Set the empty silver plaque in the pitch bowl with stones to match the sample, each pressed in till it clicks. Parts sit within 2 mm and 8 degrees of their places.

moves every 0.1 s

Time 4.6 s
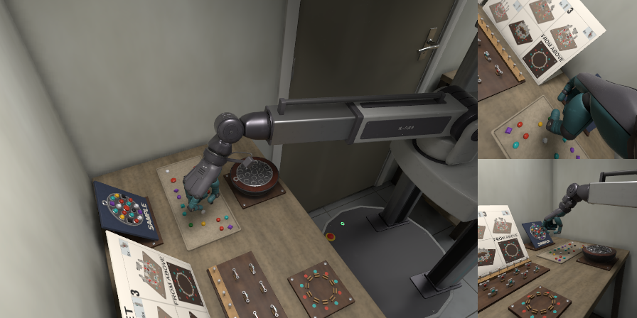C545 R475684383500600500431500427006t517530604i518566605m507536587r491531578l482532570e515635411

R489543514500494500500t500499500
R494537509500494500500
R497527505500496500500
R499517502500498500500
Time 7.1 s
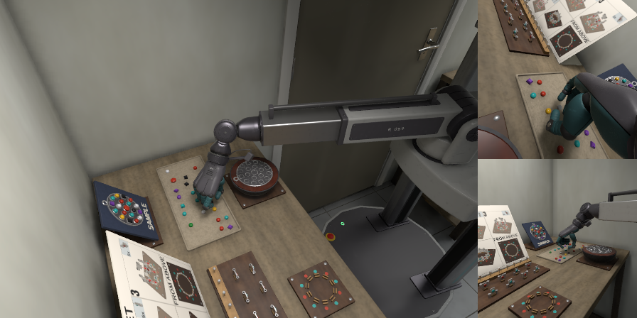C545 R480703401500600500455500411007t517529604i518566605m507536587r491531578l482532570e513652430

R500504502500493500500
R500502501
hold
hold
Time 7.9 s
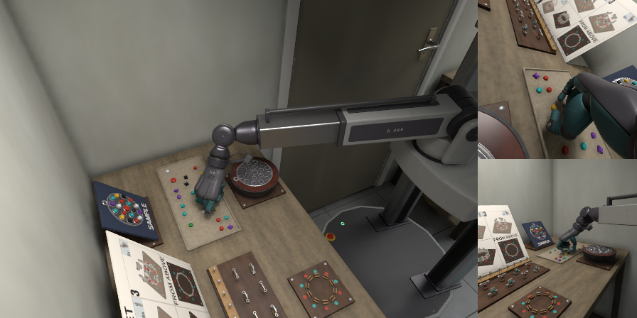C545 R480708402500600500461500408007t517529604i518566605m507536587r491531578l482532570e512655431

R500511500
R500507500
R500506500
R500505500
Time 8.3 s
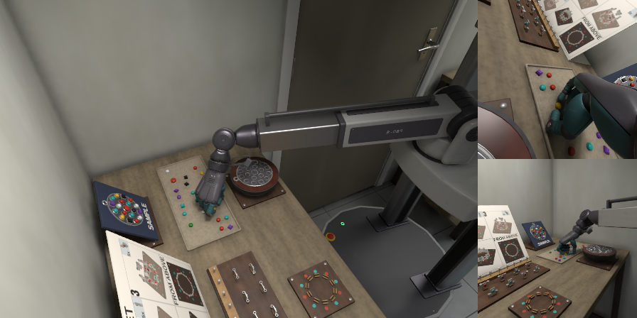C545 R480712402500600500461500408007t517529604i518566605m507536587r491531578l482532570e513659431

R500504500
R500503501
R500502501
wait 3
R498500499t500504500i500497500
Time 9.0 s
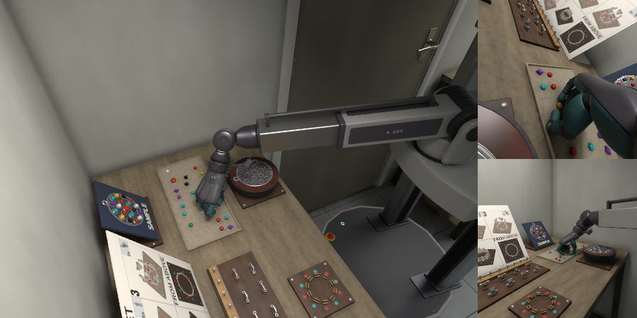C545 R481712402500600500460500408007t517529604i518566605m507536587r491531578l482532570e513659431

R496499499t500505500i500496500
R497499499i500496500
Ri501495499
Rt501502500i501495499
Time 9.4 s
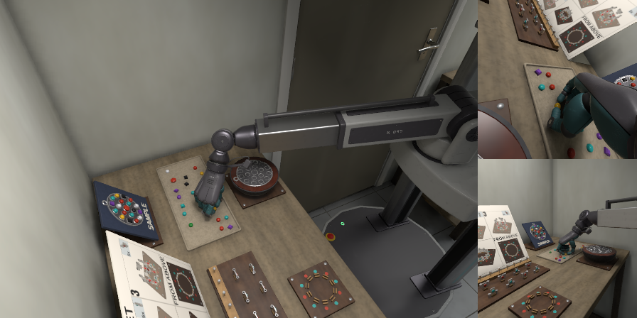C545 R480712401500600500461500408000t517534604i518561604m507536587r491531578l482532570e512659430

Ri501495499
Rt500503500i500495499
Rt500500499i500499500
Rt500501498i500498499m500499498r500499498l501500499
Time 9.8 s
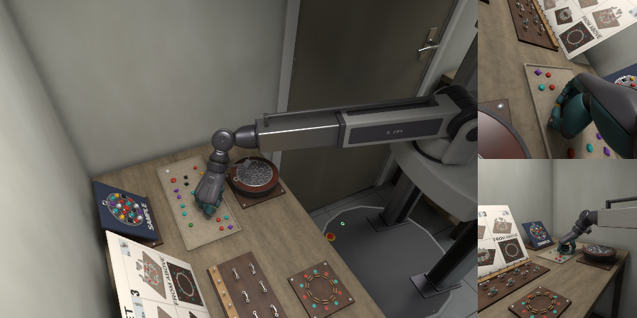C545 R480712401500600500461500408000t518535605i519557604m507536587r491531578l482532570e512659430

Rm500498496r500499496l501499496
Rt500504498i500497498m500498496
Ri501497498m500498496r500499496l501499496
Rt500502499m500499496r500499496l501500497
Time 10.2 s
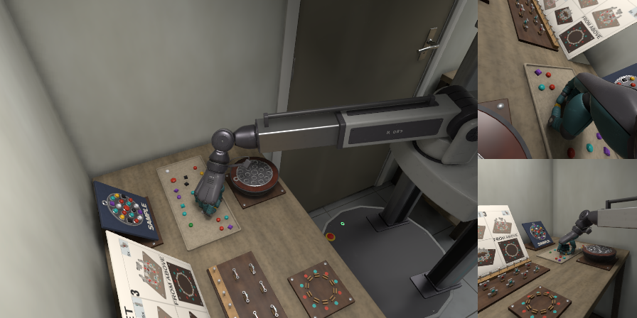C545 R480712401500600500461500408000t518536604i519557604m507534583r492530575l482531567e512659430

Rr500499496
Rm500500497
Rr500500498
hold
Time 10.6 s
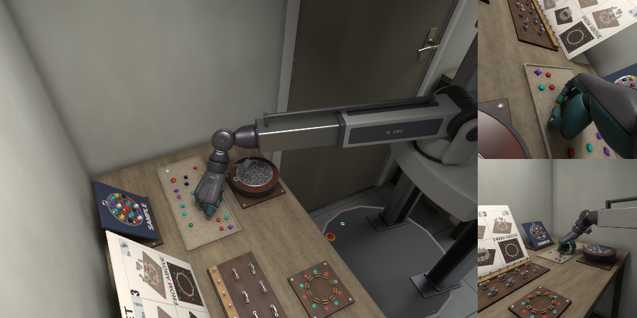C545 R480712401500600500461500408000t518536604i520557604m507534579r492529571l482531564e512659430

R500498500
R500494500
R500488501
R502480505500504499500
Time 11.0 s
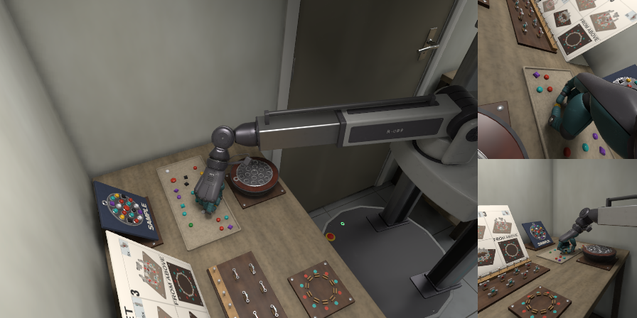C545 R480708402500600500460500408000t518536604i520557604m507534579r492530571l482531564e512657430

R506473510501507499500
R512470519501509499500
R519470528501509499500
R524476536501509499500
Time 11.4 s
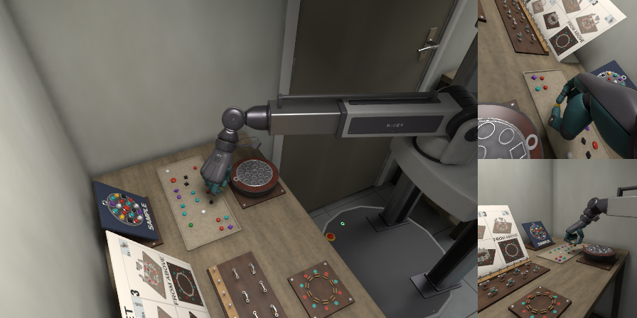C545 R485697409502600501450502414000t518536604i520557604m507534579r492530571l482531564e520646436

R526483540501509499500
R527492542502509499500
R526497541502509499500t500502498m500500499r500500498l501500500
R523502535501509498500t500503498i500496498m500500498r500500497l501500499
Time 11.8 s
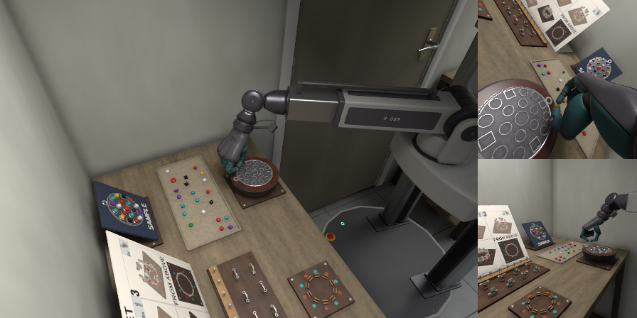C545 R498692429503600503437504422000t518536604i520557604m507534578r492530571l483531563e534642448

R518506527501508498500
R511508518502506499500m500499498r500500497l501500499
R505507510t500502498i501497498r500500498l501500500
R502505504m500500501r500500499l501500501
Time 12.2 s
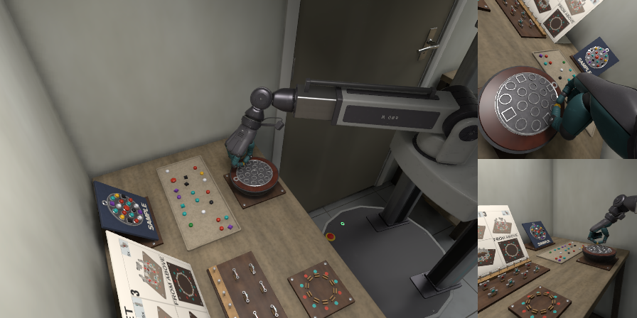C545 R502695436504600504432506427000t518536605i519557604m507533576r492529569l483531562e541643453

R500502501r499500500
hold
hold
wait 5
R500503500
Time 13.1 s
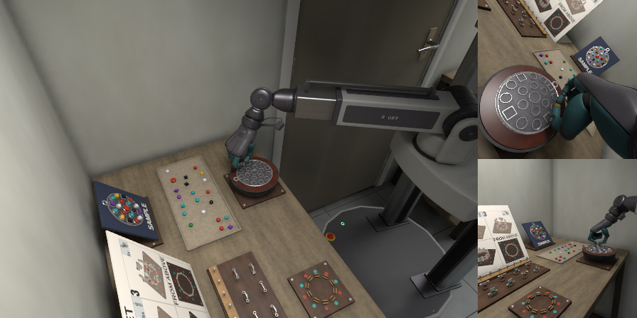C545 R502695436504600504432506427000t518536605i520557604m507533578r492529570l483531562e541644454

R500506499
R500508499
R499508500
R499509500
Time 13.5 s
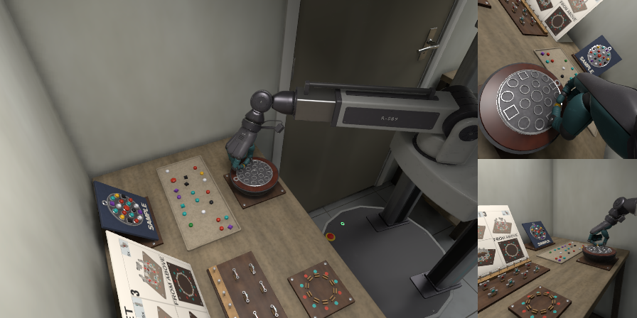C545 R502698435504600504432506427000t518536604i520557603m507533578r492529570l483531562e541646453

R499512500
R499512500
R499510500
R499503500l501500501
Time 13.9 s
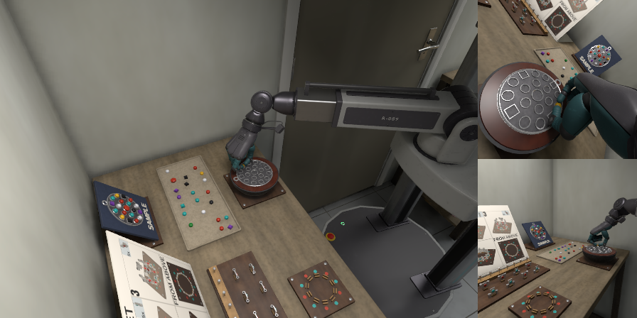C545 R502698436504600504432505427000t518537603i520558602m507533578r492529570l483531562e541646454

R499497500i500495500r500500499
R499496500t500502499m500500499r500500498l501500500
Rm500500498
Rt500503497
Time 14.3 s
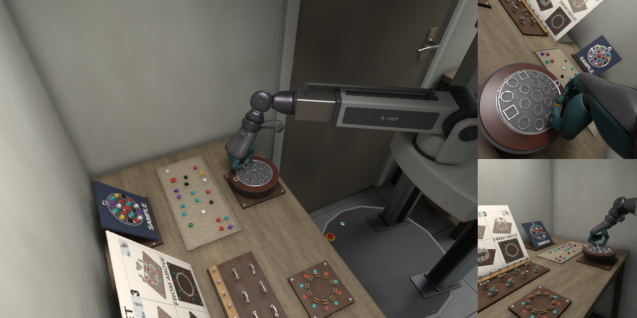C545 R502698435504600504432506427000t518536605i519557604m507533577r492529569l483531562e541645453

hold
Rt500502498i501497498l501500500
Rt500501499i500499499r500500499l501500500
Rt500499500i500501500r500500501l500500501
R500496500r500500501l500500501
R498492499t500498500r499500500
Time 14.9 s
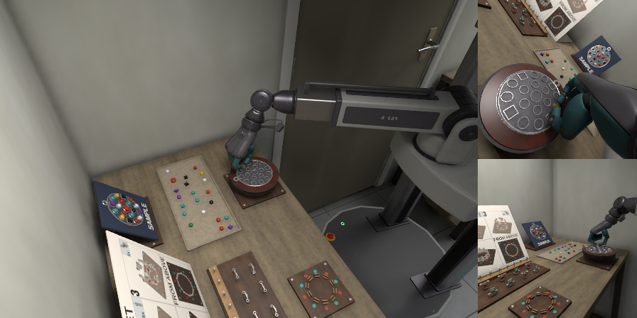C545 R502697436504600504432506427000t518536604i519558604m507534576r492529570l482531562e541645453

R489491496t500496500i499505501m500501505r500501503l500501502
R478492492t499497500m500502507
R465495487499500500500t499499500m499502507r500502504l500501502
R455500483499500501500i500501500m499501505r499501505l500501506
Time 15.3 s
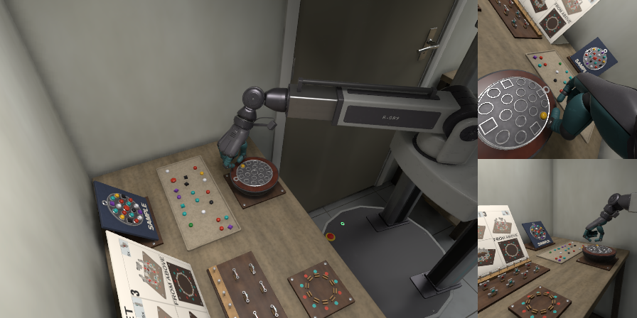C545 R494693432504600504432506427002t518533604i518563605m507535582r492530573l482531564e532642451

R450505481499500502500m499501504
R448510481498500502500r500500503l500501505
R449516481m500501502
R453521482499501502500
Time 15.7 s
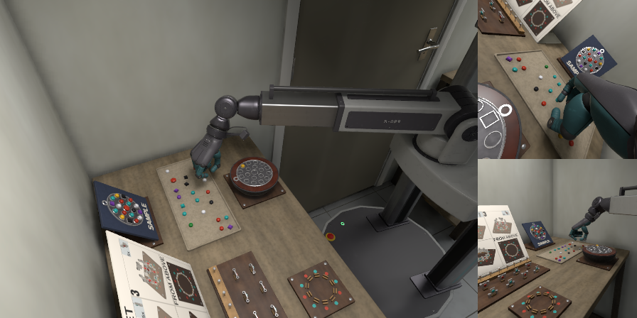C545 R475696425503600502432504427002t517533604i518563605m506536586r491531578l482532569e512646445

R463524486499501502500
R474525491498500502500
R486523495
R494516498
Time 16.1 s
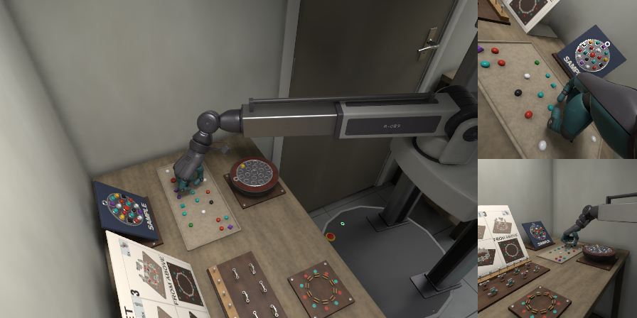C545 R461706419502600500432501427002t517533604i518563605m506536586r492531578l482532570e501655442

R499509499
hold
hold
hold
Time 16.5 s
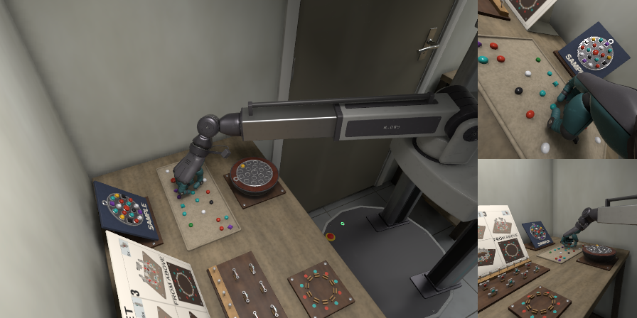C545 R460709419501600500432501427002t517533604i518563605m506536586r492531578l482532570e501657442

R501505499t500503500i500496499
R502509498t500505500i500495499
R502508498i501495499
Ri501495499
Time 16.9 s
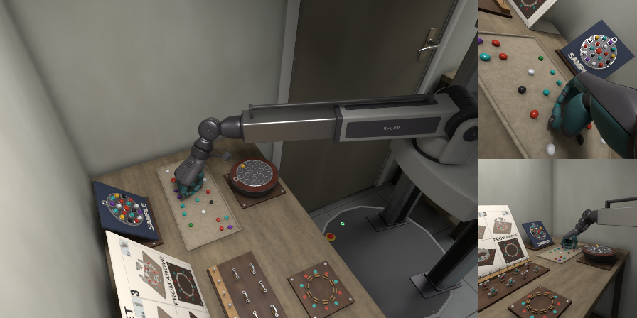C545 R461712418501600500432501427000t517537604i519559604m506536586r492531578l482532570e501659441

Rt500499499i500499499
Rt501500498i501497498m500499498r500500498l501500499
Rt501501498m500498496r500499496l501499496
R499500500t500503498i500497499m500498496
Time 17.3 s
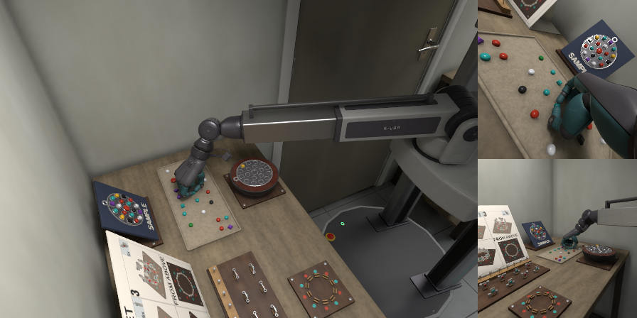C545 R461712418501600500432501427000t518536604i520557603m506535585r492531577l482532568e501659441

Rm500498496r500499496l501499496
Rm501498496r500499496l501499496
Rm501499496r500499496
R500498500m500499496r500499496l501500497
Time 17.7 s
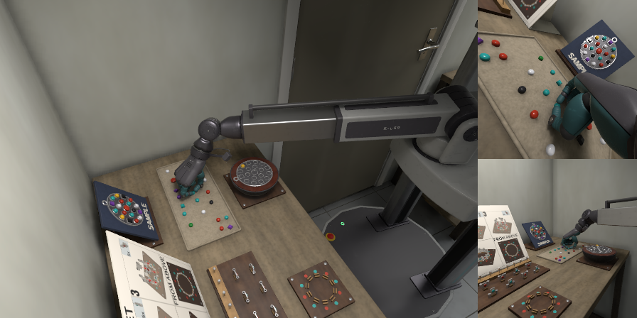C545 R461712418501600500432501427000t518537604i519558604m507533579r492529571l483531563e501659441

R500494500
R502489501t500501499m500500498r500500497l501500500
R507483502501500500500l500500501
R513477504m500501500r500501499l500500502
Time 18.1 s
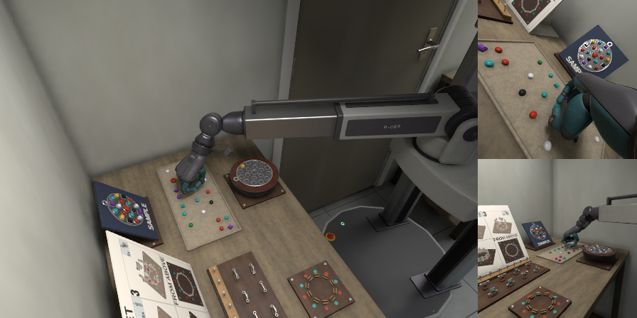C545 R463706419501600501432501427000t518536604i519558604m507533577r492529570l483531561e503655441

R524474507501500499500t500502498m500501501
R534475510
R541479512501500499500
R545484513501500498500
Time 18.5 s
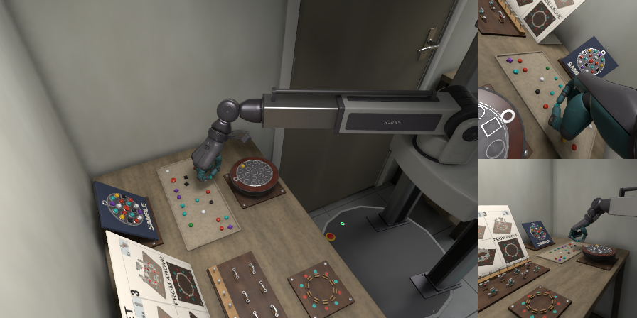C545 R478696423502600502432503427000t518537604i519558604m507534577r492530570l483531562e516646444

R546489513501500498500
R545494513
R538499511501500498500
R530503509m500499499l501500500
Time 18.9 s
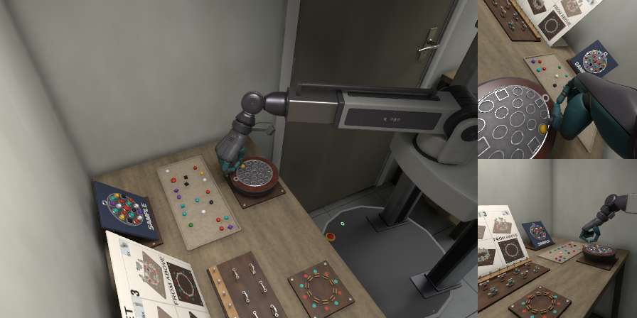C545 R496694429503600503431504427000t518537604i519558604m507534577r492530570l483531562e534643448

R519505506r499500498
R510506503501500499500
R504504501m500500499r500500497
hold
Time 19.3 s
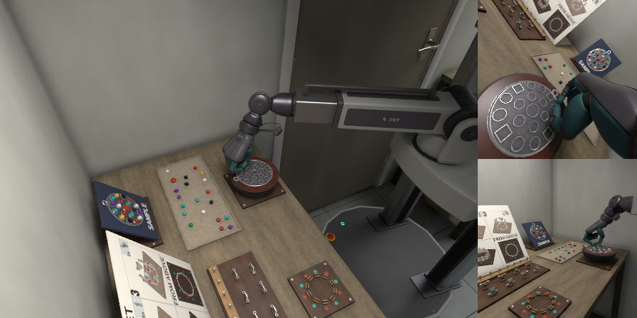C545 R500696430504600504431505427000t518537604i519558604m507533576r492530569l483531562e539644449

hold
hold
R499502500
R499505500
R499507500
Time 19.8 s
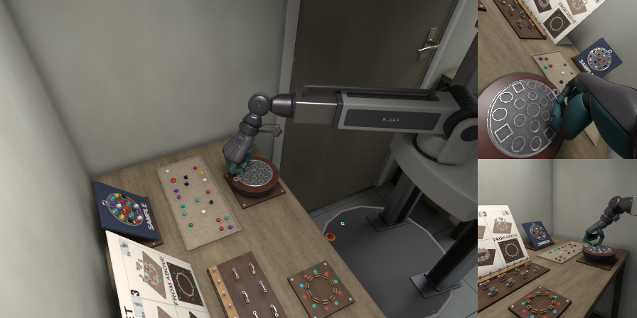C545 R500697430504600504431506427000t518537604i519558604m507533576r492530569l483531562e539645449

R500508500
R500509500
R499512500
R499512500
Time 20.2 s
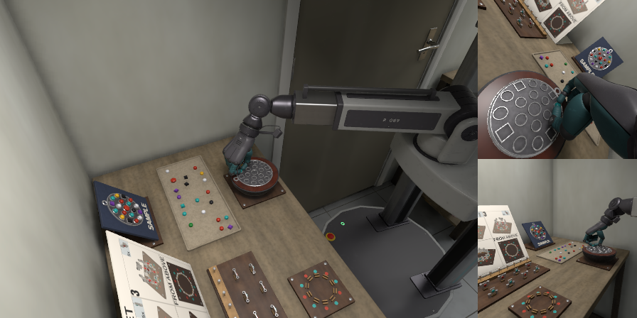C545 R500698430504600504431505427000t518537603i519558602m507533576r492530569l483531562e539646449

R499510500
R499504500
R499497500
R499496500
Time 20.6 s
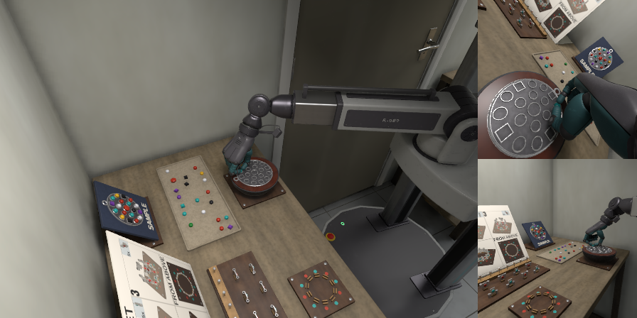C545 R500698430504600504432506427000t518536604i519557604m507533576r492530569l483531562e539646449

hold
Rt500503498i501496498l501501500
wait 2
Rt500501499i500499499r500499500l500500501
Rt500499500i500501500r500500501
R500496500
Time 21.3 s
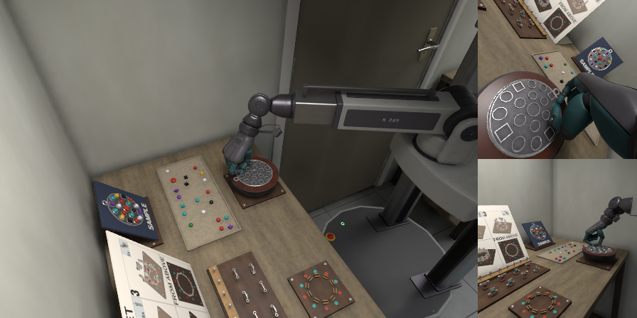C545 R500697430504600504431506427000t518536604i519557604m507533576r492530568l483531561e539645449

R499492498t500498500i500502501
R497491489t500496501i499505501m500501503r499501503l500500504
R495492477t500497500m499502508r499500505l500501506
R492495464499498500500m499502508r499500505l500501506
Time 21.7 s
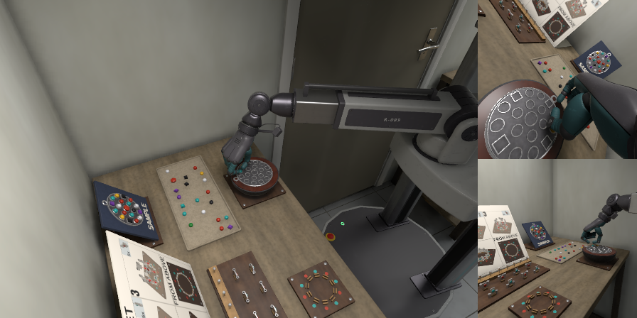C545 R499694427504600504431506427000t518533605i519561605m507534578r492530571l482531563e538642445

R490499454498497501500m500501503r500500504l500501505
R489505448498497501500m500501503r500501503
R489510446499497501500m500501503r500501502
R489516448499496501500l500501502
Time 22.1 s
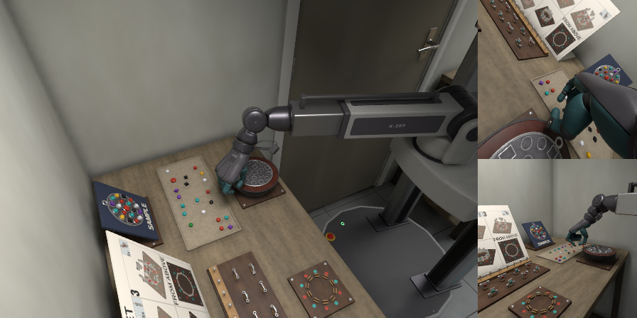C545 R496695407503600503434504425002t518532604i518563605m507535584r492531577l482532569e534644428

R490521452498496502500m500501502
R492524462498497502500
R495525473498497502500
R497522485498498501500
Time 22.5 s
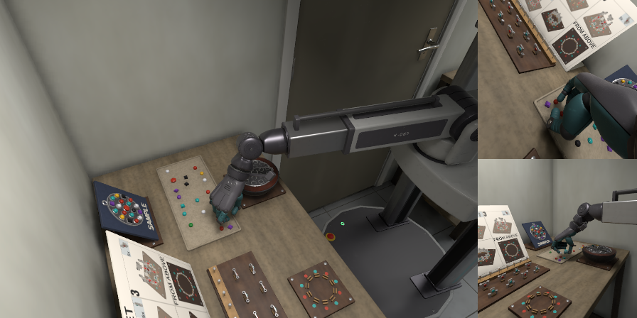C545 R492705387501600501439502421003t518532604i518563605m507536586r491531578l482532570e530652416

R498517494
R499509499
hold
hold
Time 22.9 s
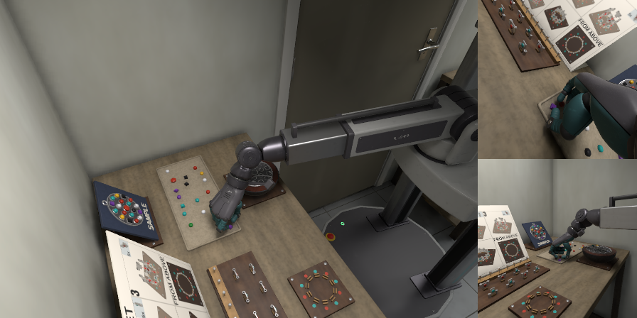C545 R492709385501600500439501420003t518532604i518563605m507536587r491531578l482532570e530656414

hold
R501505500t499504500i500496499
R502510499t500505500i501495499
R501508499t500505500i501495499
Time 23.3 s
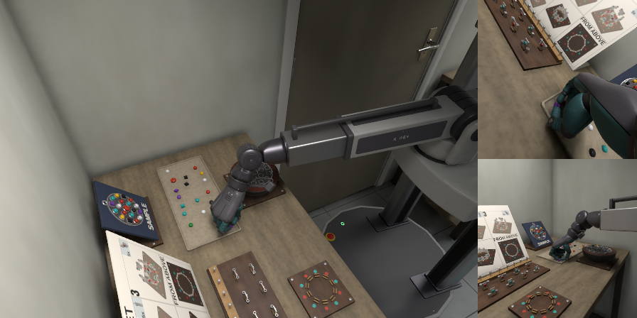C545 R492712385501600500439501420000t518536604i519559604m507536587r491531578l482532570e530658414

Ri501495499
Ri501495499
Rt500498499i500498499
Rt500500498i500497498m500499496r500499496l501499497
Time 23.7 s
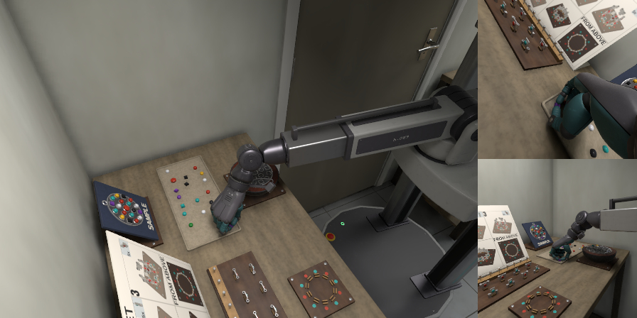C545 R492712385501600500439501420000t518536604i519557604m507536586r491531578l482532570e530659414

Rt500501498m500498496
Rt500504498i500497498m500498496r500499496l502499496
Rt500503499i501497498m500498496r500499496l502500496
R500500500m500498496r500499496l501500496
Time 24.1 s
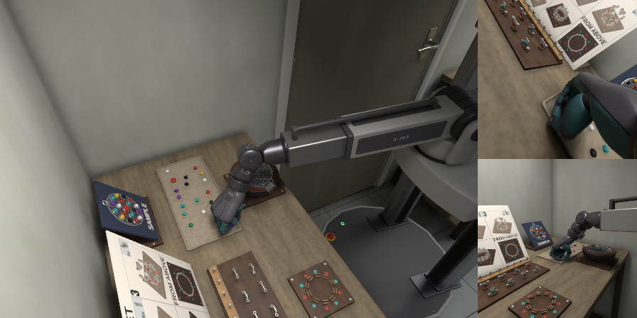C545 R492712385501600500439501420000t518536604i519557604m507534581r492530573l483531565e530659414

R500498500i501496498m500499496r500499496l501500497
R499494500m500499496r500499496l501500498
R499489502500501500500
R501481506500506499500
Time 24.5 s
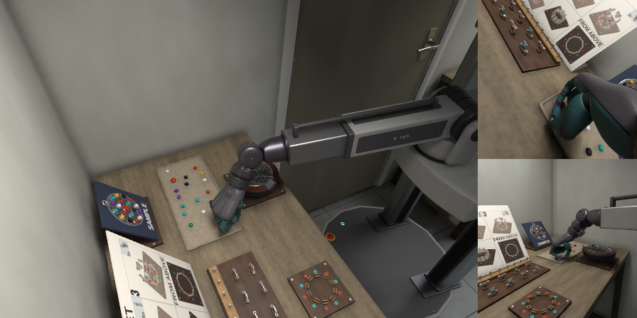C545 R492708385501600500438501421000t518536604i519557604m507533577r492529570l483531562e530656414

R502474511501512498500t500503498m500500498r500500497
R504471521501514498500
R507471532501514498500
R509476542502514498500
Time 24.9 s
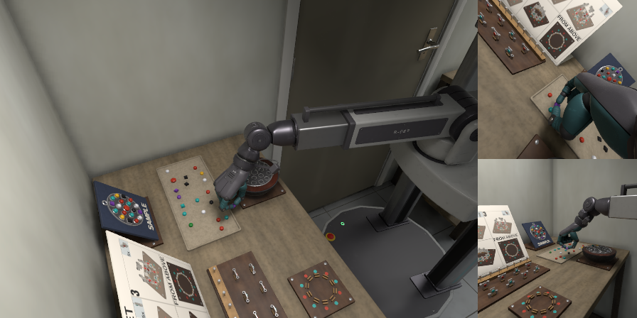C545 R494697394503600501425503434000t518536605i519557604m507533575r492529569l483531561e536646419

R510484547502514498500
R511492548502514498500
R510498547502514498500
R508503540502514498500
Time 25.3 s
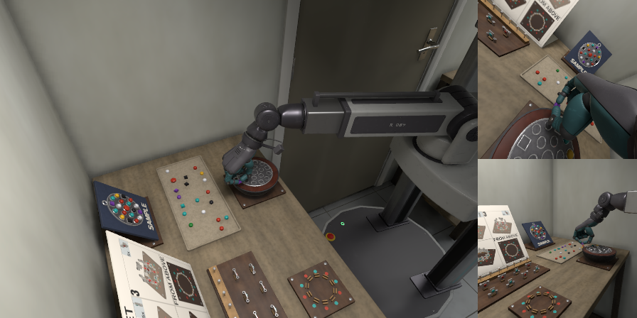C545 R499693416506600502412507453000t518536605i519557604m507533575r492529569l483531561e543642431

R506506532502514499500
R504507520502510499500
R502507511
R500505505
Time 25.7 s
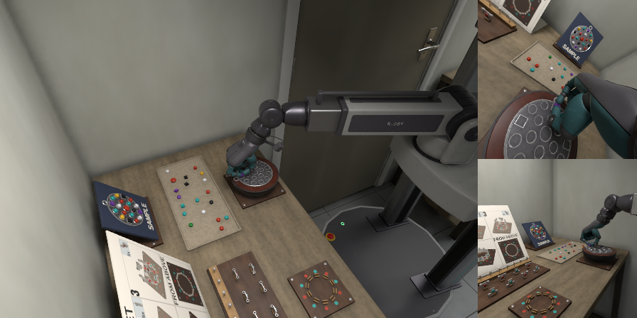C545 R501696424508600503407508464000t518536605i519557604m507533575r492529569l483531561e546643436

hold
hold
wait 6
R500502500
R500504500500499500500
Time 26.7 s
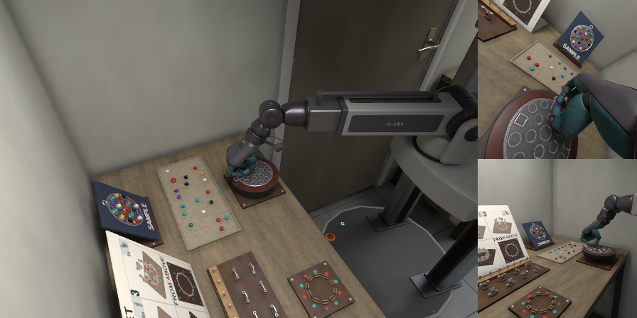C545 R501696424508600503407509464000t518536605i519557604m507533575r492529569l483531561e546644437

R499506500
R499508500
R500509500
R500513500
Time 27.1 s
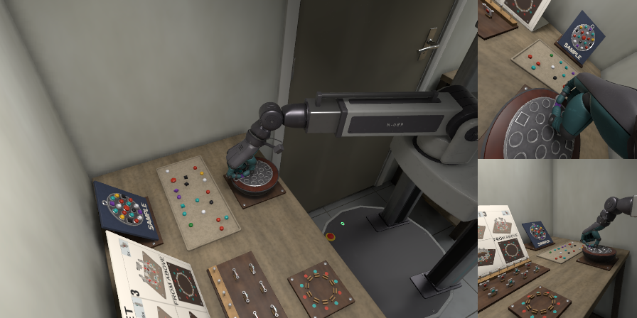C545 R501698424507600503407508463000t518537604i519557603m507533575r492529569l483531561e546645437

hold
R499510500
R499504500
R499497500
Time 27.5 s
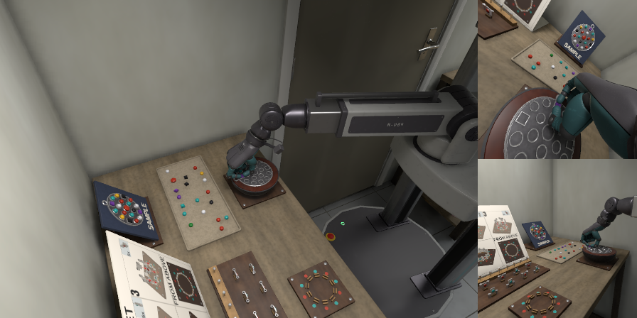C545 R501698424508600503407508463000t518537604i520557602m507533575r492529569l483531561e546646437

R499496500
R500497500
hold
Rt500504497i501495497
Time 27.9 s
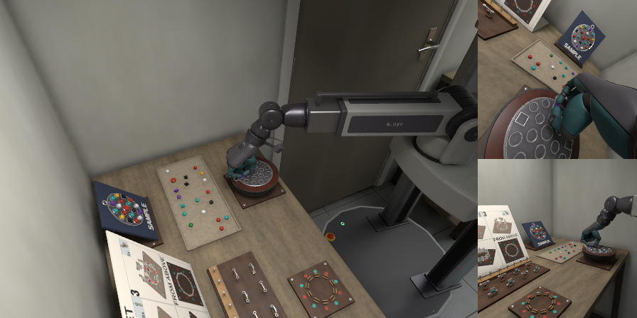C545 R501697424508600503408509463000t518537605i520557604m507533575r492529569l483531561e546645437

Rt500503498i501496497
R499500500t500501499i500499499r500500499l500500501
Rt500499500i500501500r500500499l500500499
R500496500r499500500l501500500
R498492500t500498500i500502501r499500500l501500500
R490491497t500496500i499505501m500501505r500501503l500500502
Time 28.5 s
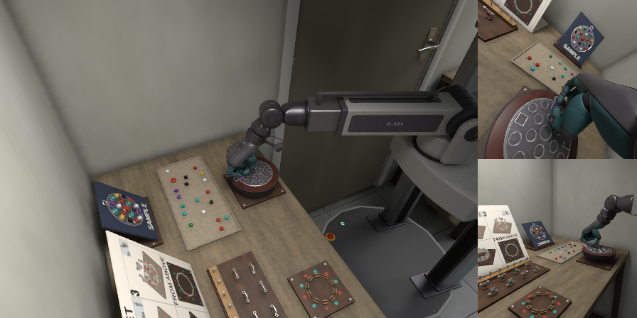C545 R501696424508600503408508463000t518536604i520557604m507533575r492529569l483531561e546643437

R480492494i499505501m500502508l499501505
R469496490499500501500t500499499m500503508r500501503l499501505
R461501487499500502500m500502506r499501503l500501505
R455506485499500502500m499501504r499501503
